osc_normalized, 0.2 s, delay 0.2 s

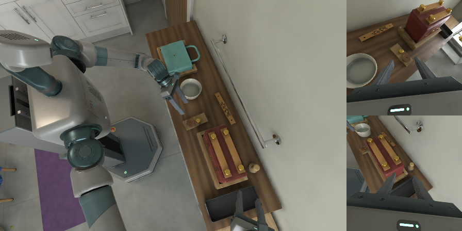R 560 -597 229, 46 45 -77, 71 -71 0, 60. L 496 -95 128, 29 -58 -77, -57 -75 35, 75. Base. Camera 356 -437 1015, 7 34 -94, 93 -37 -6

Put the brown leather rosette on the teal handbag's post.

[0.000, 0.000, 0.000, 0.000, 0.000, 0.000, 0.06, -0.025, -0.071, -0.081, 0.123, -0.118, -0.050, -0.12, 0.000, 0.000, 0.000]
